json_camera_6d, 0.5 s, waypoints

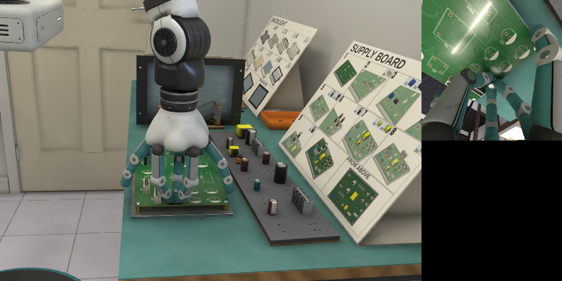R -58 87 700, -6 93 35, -2 35 -94, 6, tips 0 -11 145, 89 -29 145, 6 8 145, -7 9 146, -91 -30 145. Base. Camera 376, 7 -93 -36
{"arm": {"position": [-0.058, 0.087, 0.700], "rotation": [0.998, 0.058, 0.003, -0.017, 0.351, -0.936], "gripper": 0.006, "thumb": [0.000, -0.011, 0.145], "index": [0.089, -0.029, 0.145], "middle": [0.006, 0.008, 0.145], "ring": [-0.007, 0.009, 0.146], "little": [-0.091, -0.030, 0.145]}, "base": [0.000, 0.000, 0.000]}

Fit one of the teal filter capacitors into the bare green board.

{"arm": {"position": [-0.059, 0.087, 0.701], "rotation": [0.998, 0.057, 0.002, -0.018, 0.351, -0.936], "gripper": 0.010, "thumb": [0.000, -0.014, 0.145], "index": [0.089, -0.029, 0.145], "middle": [0.007, 0.011, 0.146], "ring": [-0.008, 0.011, 0.146], "little": [-0.091, -0.030, 0.145]}, "base": [0.000, 0.000, 0.000]}
